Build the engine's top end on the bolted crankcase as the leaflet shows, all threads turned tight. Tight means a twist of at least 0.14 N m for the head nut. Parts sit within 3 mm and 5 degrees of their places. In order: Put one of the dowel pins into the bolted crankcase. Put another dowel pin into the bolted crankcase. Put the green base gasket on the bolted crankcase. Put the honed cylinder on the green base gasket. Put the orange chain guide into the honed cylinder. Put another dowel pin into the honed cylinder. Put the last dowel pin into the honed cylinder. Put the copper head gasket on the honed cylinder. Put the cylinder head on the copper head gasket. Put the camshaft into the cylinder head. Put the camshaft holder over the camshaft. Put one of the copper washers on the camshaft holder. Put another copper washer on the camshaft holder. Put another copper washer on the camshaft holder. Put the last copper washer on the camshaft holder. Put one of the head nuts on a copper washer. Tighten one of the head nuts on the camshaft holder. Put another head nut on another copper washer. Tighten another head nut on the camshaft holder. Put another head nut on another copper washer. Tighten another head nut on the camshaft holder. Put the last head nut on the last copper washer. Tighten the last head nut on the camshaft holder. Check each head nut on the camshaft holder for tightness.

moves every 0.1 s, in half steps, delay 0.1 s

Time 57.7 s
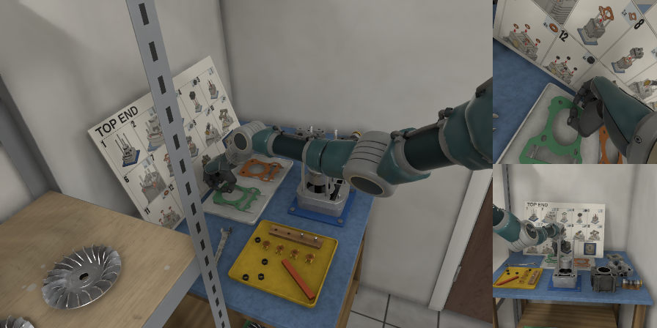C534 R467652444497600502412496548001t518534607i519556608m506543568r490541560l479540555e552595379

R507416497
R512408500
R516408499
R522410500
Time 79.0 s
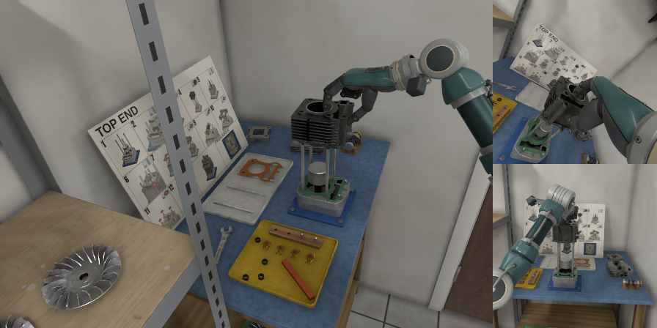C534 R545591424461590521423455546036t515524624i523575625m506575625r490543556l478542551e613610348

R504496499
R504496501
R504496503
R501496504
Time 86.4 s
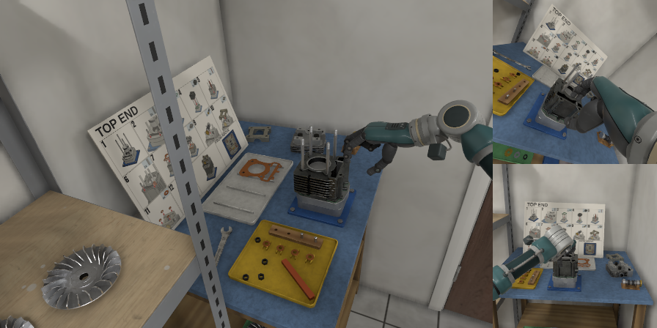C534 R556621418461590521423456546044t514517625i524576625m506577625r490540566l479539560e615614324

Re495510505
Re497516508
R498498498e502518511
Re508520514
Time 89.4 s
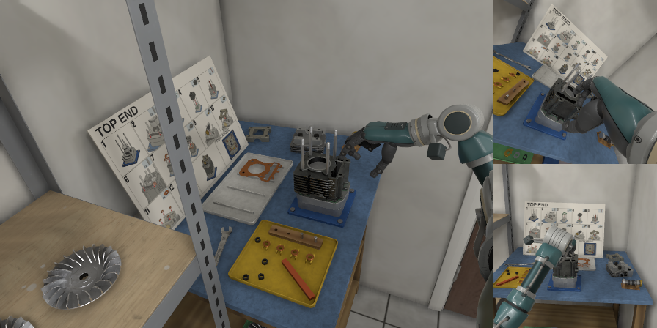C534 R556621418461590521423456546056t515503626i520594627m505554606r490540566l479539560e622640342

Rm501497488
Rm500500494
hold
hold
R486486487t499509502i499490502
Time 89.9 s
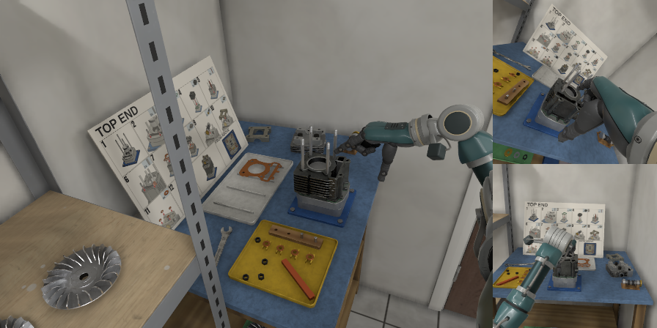C534 R556621418461590521423456546072t515488623i516606624m506544575r490540566l479539560e622640342

R470476472t499514501i499484501
R448492450t500515499i500484496
R429516433t500511496i500488491
R422534427498492498500t501509490i501489484
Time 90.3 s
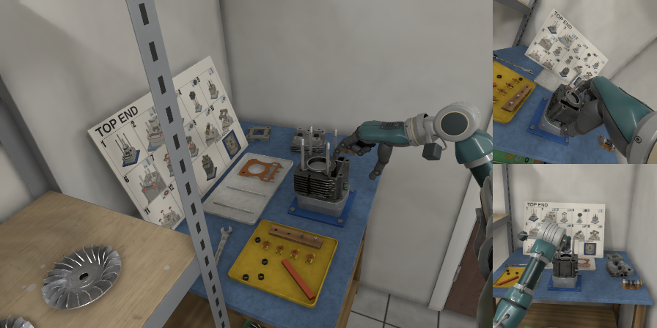C534 R550619412462590521423456546051t515501624i515590624m506544574r490540566l479539560e621641342

R421542429495478495500t501511484i501489487
R425550432492458488500t501509486i502490492
R425552432489442484500t500511492i501490498e497486552
R424556434489434480500t501510497i501489500e491482576
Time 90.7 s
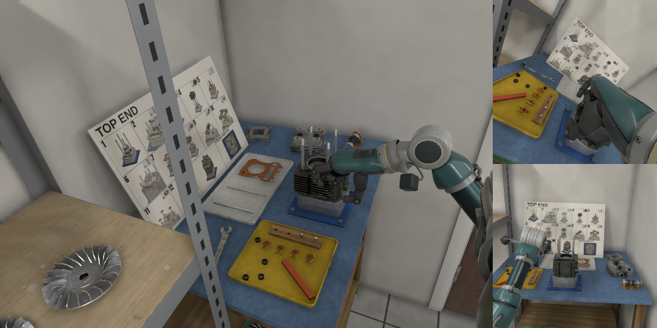C534 R534627397463592512414461534030t516515609i516575608m506544574r490540566l479539560e619643340

R424558436492432478500t501511499i500495500e479478586
R426562436494432477500t501509500i501495500e468476590
R432564439496434477500t501506500i501497500e454476585
R446560450500444480500t500501500
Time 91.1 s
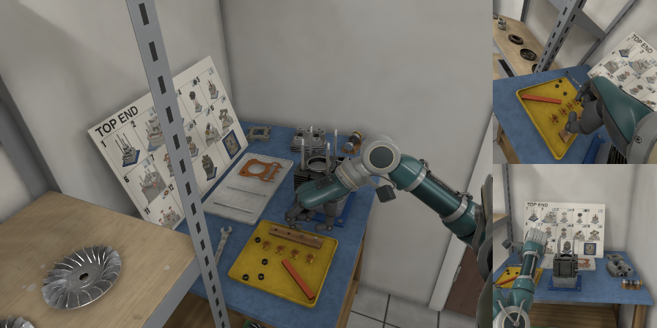C534 R518640382478597492403478490013t517527607i517566608m506544574r490540566l479539560e614638357

R462548465502458486500
R479530480501474492500t500501500
R494514491501488496500t500500499i500497499r500500499
R500504498t500503498i500494497m500500498r500500497l500501498
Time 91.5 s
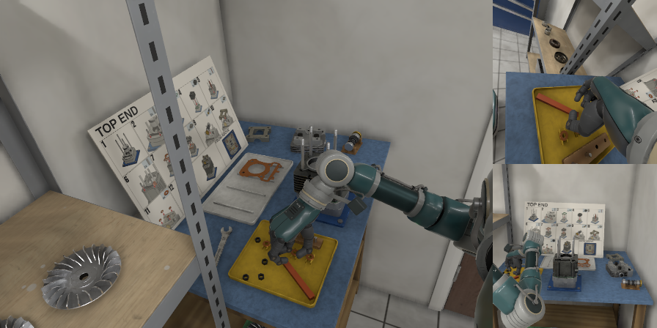C534 R510651374493599488409489460010t517529607i518564608m506544574r490540566l479539560e606636368

Rt500500499i500499499m500499500r500500499l500501500
R500500498t500501501i499502501m500500501r500500501
Rt500500501l500500501
hold
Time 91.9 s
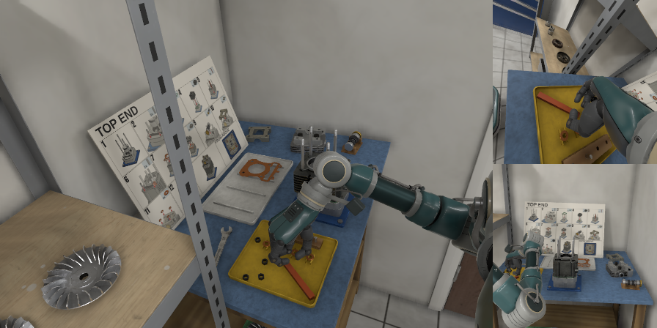C534 R510651374494599488410489458007t517530606i518562607m506543574r490540565l479540559e605635369

hold
hold
R502500498
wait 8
R499514492496500499500
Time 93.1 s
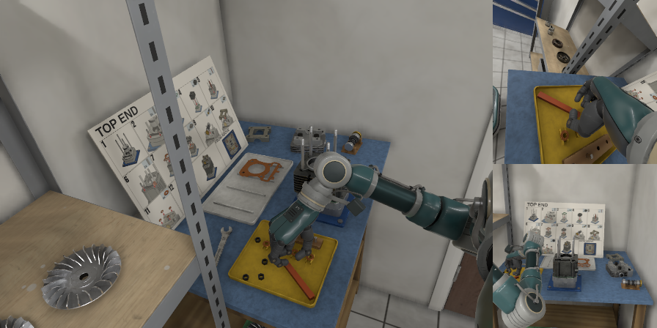C534 R510652374494599488410489458008t517531606i518563608m506544575r490540566l478540560e605635369

R500528486492498497500
R502528486492498497500
R502518490
R501512494498500500500
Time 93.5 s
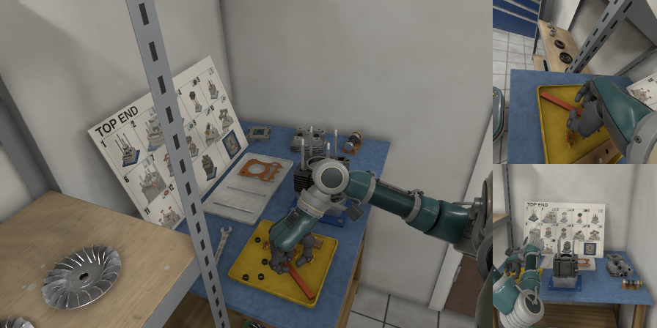C534 R510656372496599484410489458008t517531606i518563608m506544575r490540566l478540560e605637367

R501510496
R500512498
R500514498
R500510498
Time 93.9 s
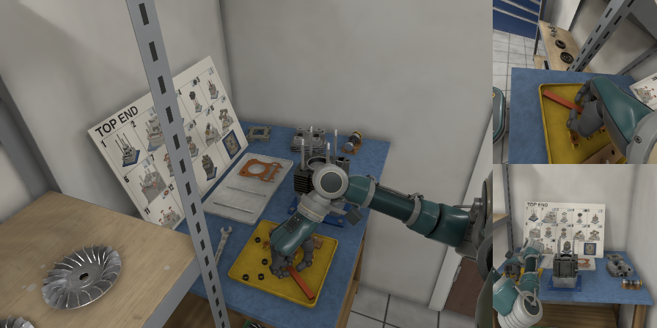C534 R510659372496598483410489458008t517531606i518563608m506544575r490540566l478540560e606637366

hold
hold
Rt500504501i501495500
hold
Ri501495500
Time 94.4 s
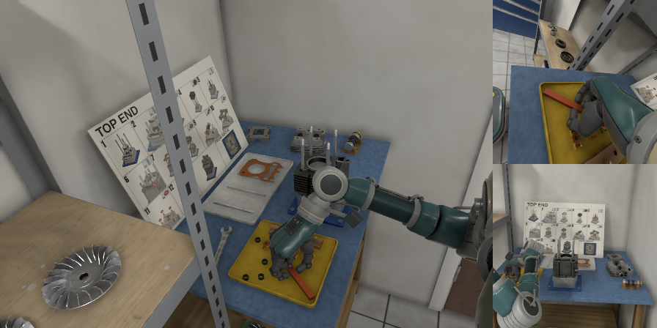C534 R510660372496598483410489458006t518532606i518562608m506544575r490540566l478540560e606637366

Rt500499500i500499499
Rt500500499i500497498m500500498r500500499l500500499
Rt500501498i500496497m500500497r500500497l500500497
R500496498m500500497l501500497
R500488498t500503500m500500497r500500497
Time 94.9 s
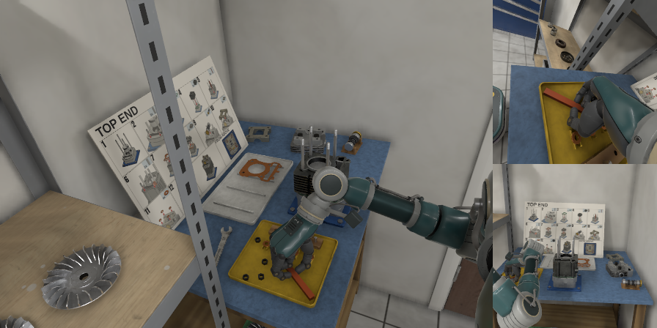C534 R510660372496598483410489458003t518534605i518559607m506544573r490540565l478540558e606637366

R500480498m500500497r500500497l501501498
R500480498t500503499m500500497l500500498
R504478501504498501500i501496499m500500497r500500497l500500498
R511470504511496504500m500500497r500500497l500500498
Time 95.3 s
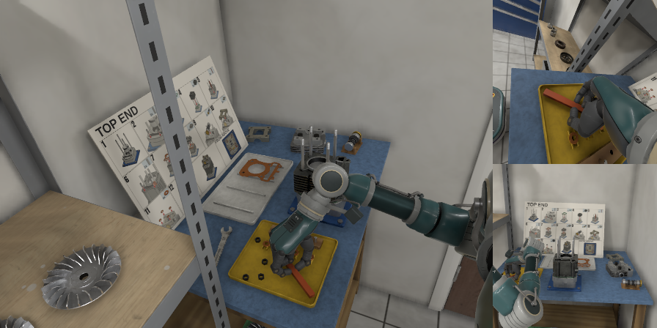C534 R510657372496598483410489458002t517534606i518558607m506544569r490540561l479540555e606637367

R522460514521492510500
R532450524530486515500m500500497r500501498l500501498e532484502
R539444529535484518500e538484494
R545444532535482518500
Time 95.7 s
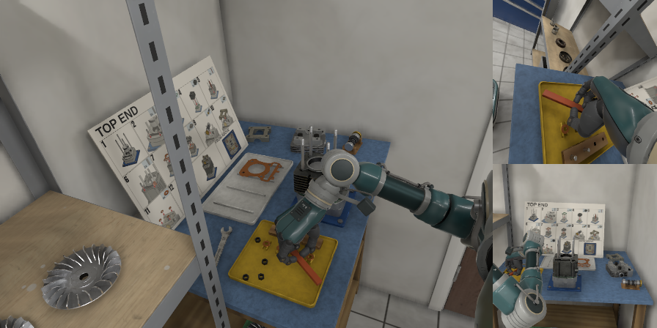C534 R514649376490599497413489451002t517534606i519558608m506544566r490540559l479540553e610634368

R544446536535482520500m500501500r499501499
R544448538535484522500
R544448538535484522500
R546450539532484524500
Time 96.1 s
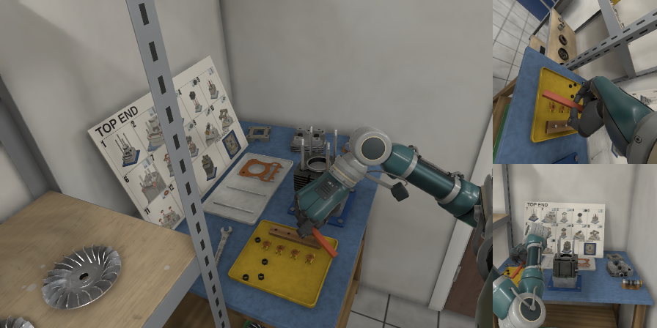C534 R523637385473594520422491439002t517534606i519558608m506545565r490542557l478541552e619631364

R546452541532484526500
R543452542530484526500
R543454544530482526500
R543456546530482528500
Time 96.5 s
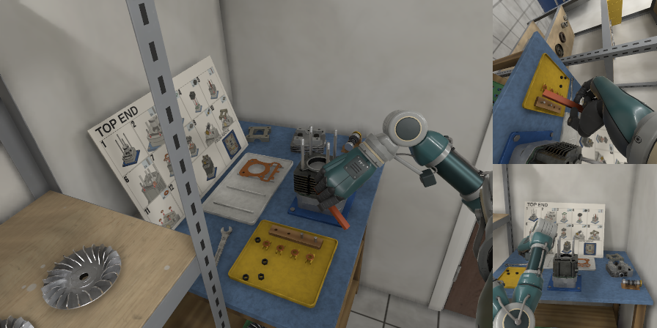C534 R532626395453580537431493428003t517534606i519558608m506545565r490542557l478541552e623633357

R542456548529484530500
R542456548527484531500
R542458550525484531500
R539460554525484531500
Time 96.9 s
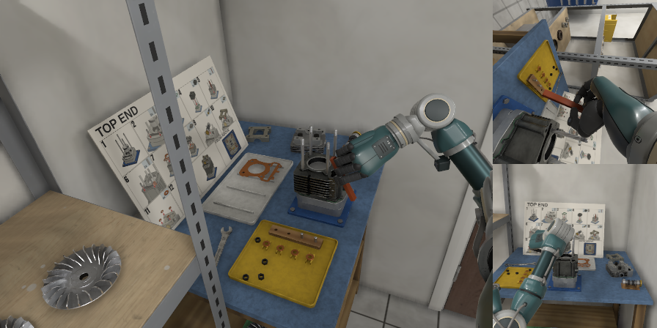C534 R541616405432558545442495419003t517534606i519558608m506545565r490542557l478541552e621636354

R537462555525484533500
R534464559522484534500
R529470564522484534500
R522478569520484534500
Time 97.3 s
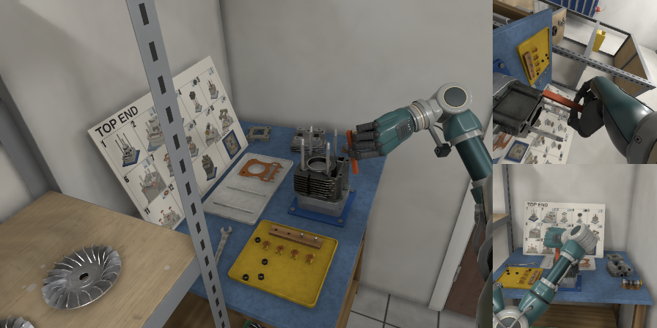C534 R548608416417535544452497412003t517534606i519558608m506545565r490542557l478541552e616637358

R509494563517486531500
R492512547514490527500
R483518527509494518500
R488512510505496509500
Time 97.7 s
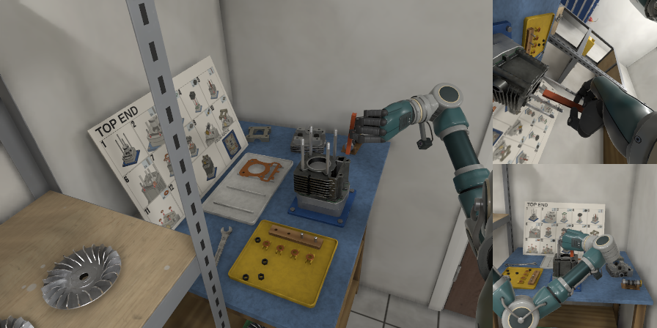C534 R552604430407507537463498407003t517534606i519558608m506545565r490542557l478541552e609636366

R496506501
R498500498502500500500
hold
hold
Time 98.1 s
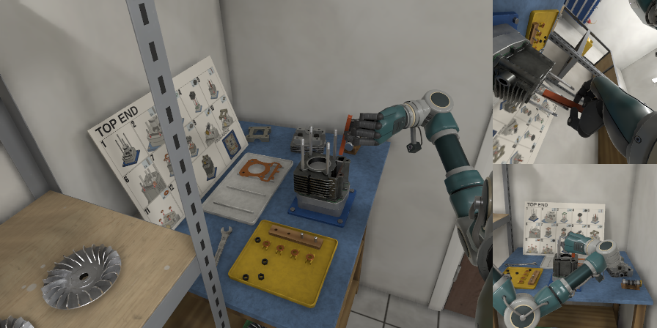C534 R549606432406500535465499406003t517534606i519558608m506545565r490542557l478541552e606636367

hold
hold
Rt501504499r500501500
hold
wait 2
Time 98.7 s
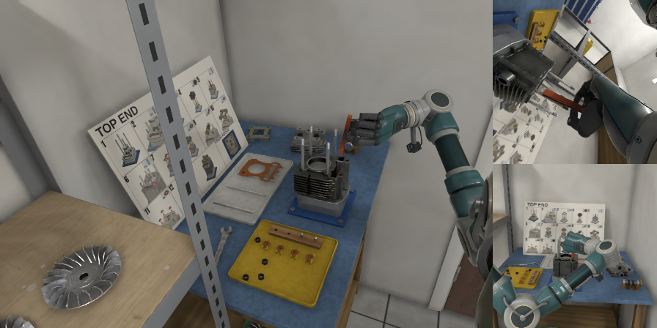C534 R549606432406500535465499406002t518534606i519558608m506545565r490542557l478541552e606637367

R509508495504500513500
R515516495508500526500
R515518495509500528500
R509512495508500522500
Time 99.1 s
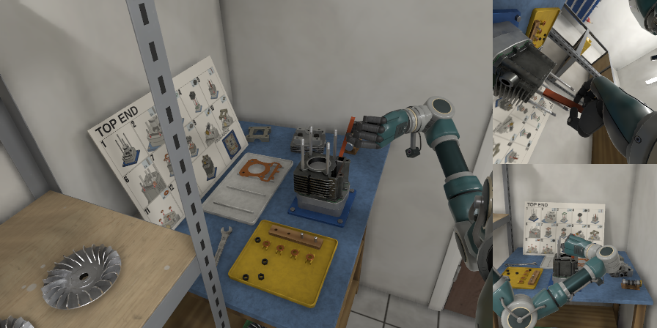C534 R551607432407490535465499406002t518534606i519558608m506545565r490542557l478541552e604639365

R505508497504500513500
R502502498
R500504498502498502500
R500506498
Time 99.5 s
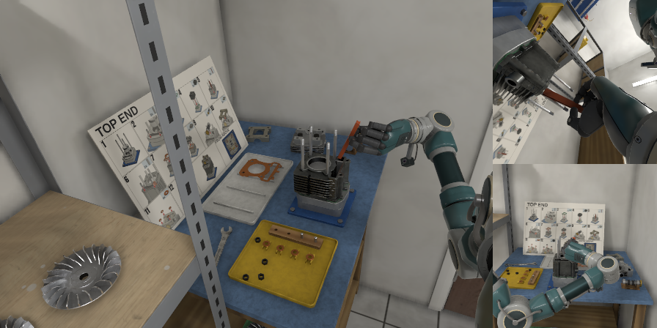C534 R552609432408479534465498406002t518534606i519558608m506545565r490542557l478541552e601641363

R501506496500500500500
R501504496
R505502495
R507502495
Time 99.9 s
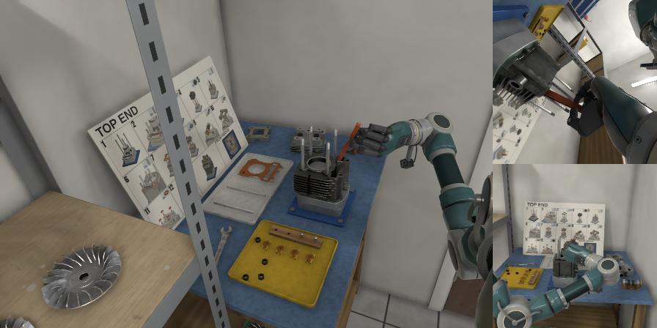C534 R553610432408479534466498406002t518534606i519558608m506545565r490542557l478541552e601642363

R507502493
R505502495500500498500
R498500498495500491500
R491496503491500482500
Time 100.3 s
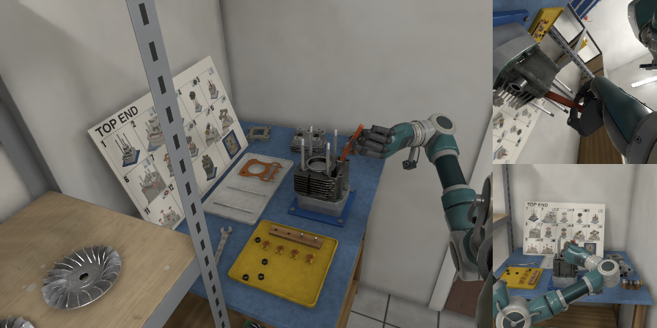C534 R554611431408479534466498406002t518534606i519558608m506545565r490542557l478541552e601642362

R487496504488500476500
R485498505488500474500e525478517
R485500505488500476500e525476517
R485504505488500476500
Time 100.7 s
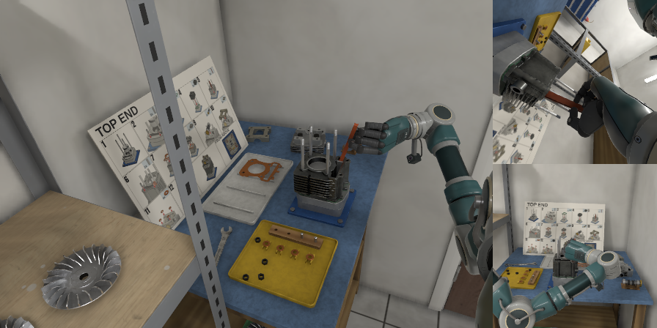C534 R552611432406496535465496406002t518534606i519558608m506545565r490542557l478541552e605639364

R487508504489502480500
R491510503492500486500
R496506499495500493500
hold
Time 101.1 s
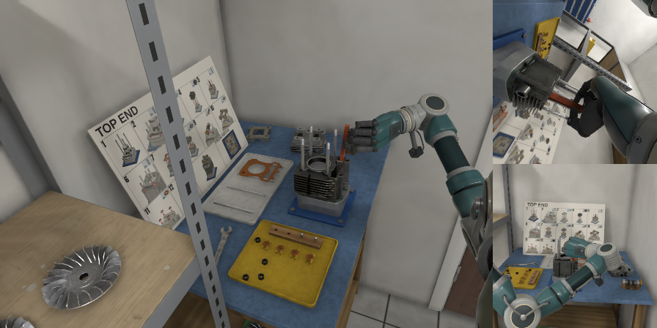C534 R549614434407513534465494407002t518534606i519558608m506545565r490542557l478541552e608635367

hold
hold
R498508500501500496500
R496520499499500494500
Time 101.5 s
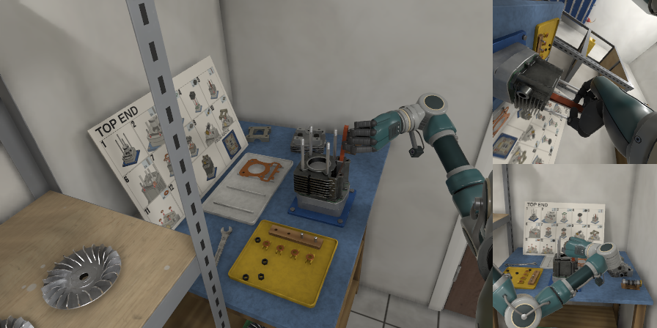C534 R549614434407514534464494407002t518534606i519558608m506545565r490542557l478541552e609635367

R496532499497500495500
R498538498
R500534498
R501528496
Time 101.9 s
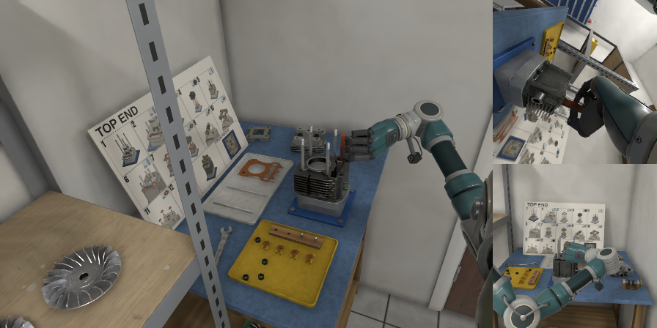C534 R548621434408517534464493407002t518534606i519558608m506545565r490542557l478541552e608636366

R501516496
R500506498
R500502498
hold
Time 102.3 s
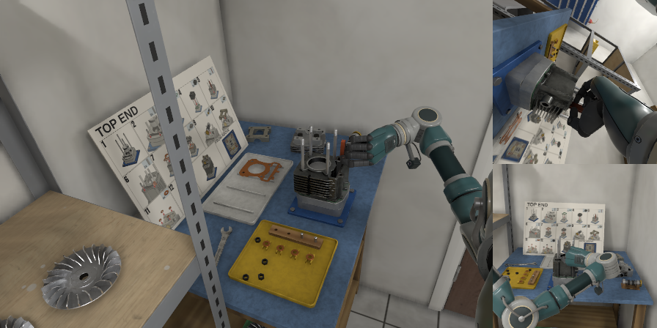C534 R548625434408517534464493407002t518534606i519558608m506545565r490542557l478541552e608637365

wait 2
Rt501502499i500498500
Rt500501500i500499500
Rt500499500i500501500
Rt500498500i500502499
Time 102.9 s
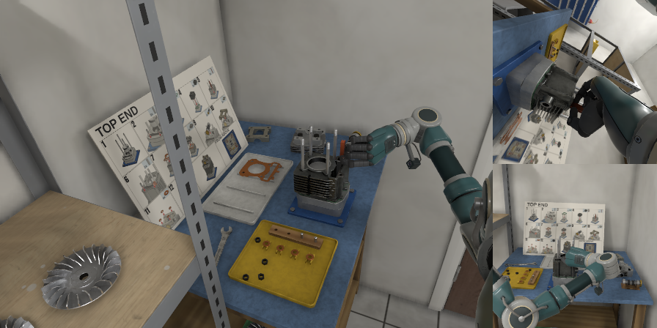C534 R548625434408517534464493407003t518534606i519559609m506545565r490542557l478541552e608637365

Rt500497500i500503499
Rt500497500
Rt499495501i499505500m500499503r500499502l500499502
R500498498t499497500m500499506r500498504l500499504
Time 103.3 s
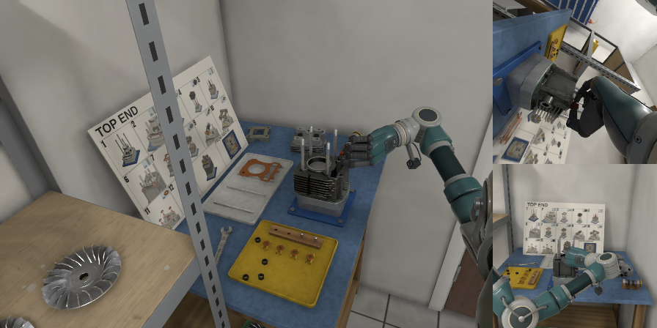C534 R548625434408517534464493407007t518531606i519561608m506545565r490542557l478541552e608637365

Rm500499507r500498504l500499503
Rm500500506r500498504
R507494493r500499503l500500502
R523486486r500500502
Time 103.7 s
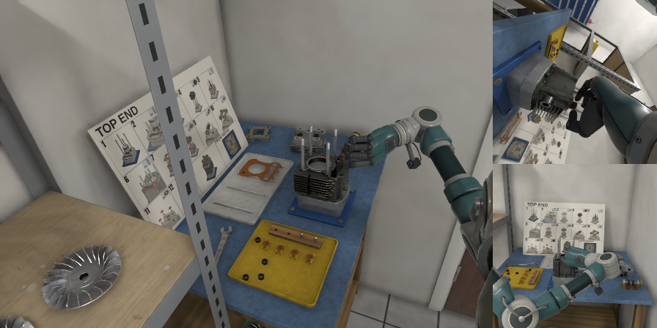C534 R548625434408517534464493407011t517528607i518565608m506543572r490540562l478540556e608637365

R532482481m500500501r500500502
R527484483r500500502l501500502
R519490487
R509494494r500501501
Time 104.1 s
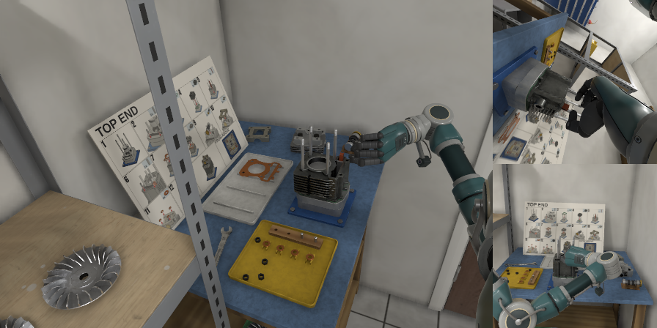C534 R554622431408517534464494407012t517528606i518566608m506544574r490540565l478540558e611637363

hold
R500498498l500499501
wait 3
R498500498
Re504490501
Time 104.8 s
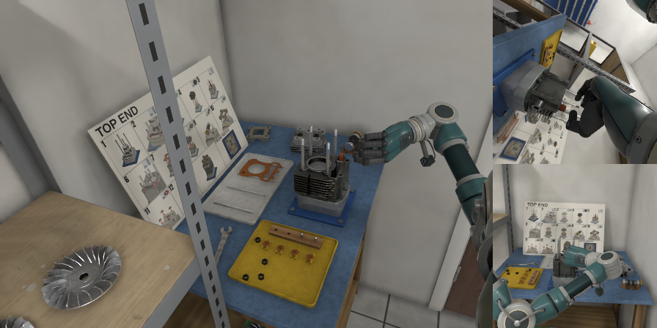C534 R555621431408517534464494407012t517528606i518566608m506544574r490540566l478539560e611637362

Re504482499
R500500498e501476496
Re497472495
Re497468495
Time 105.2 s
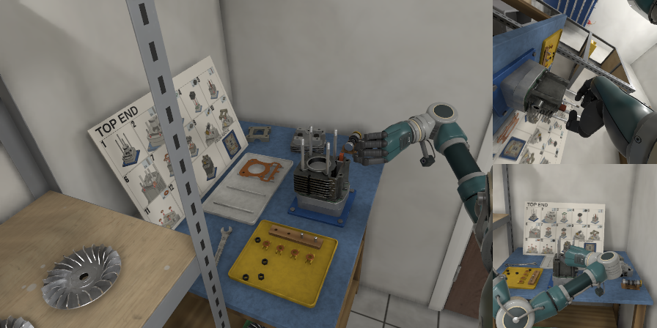C534 R555621431408517534464493407012t517528606i518566608m506544574r490540566l478539560e612634362

Re497468495
Re497468495
Re496470497
R501498496e496474499
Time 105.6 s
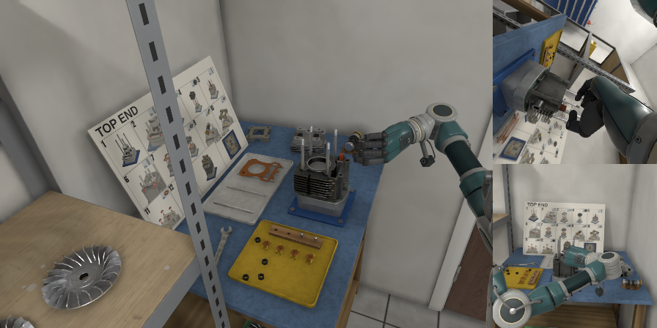C534 R555621431408517534464493407012t517528606i518566608m506544574r490540566l478539560e611628360

Re498480502
hold
hold
hold
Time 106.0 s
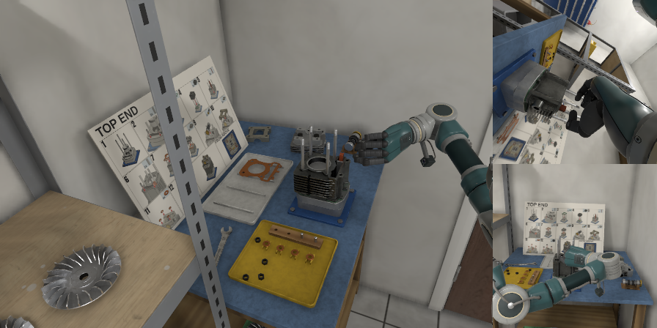C534 R555621431408517534464493407012t517528606i518566608m506544574r490540566l478539560e610624359

hold
R508492479496508489500t500502500i500497500
R512486457488520478500t500502499i500498499
R483480434479530468500t501506498i501495498m500500498r500500498l501501498
R445474423472538463500t501500500i500499500m500500501r500500501l501500500
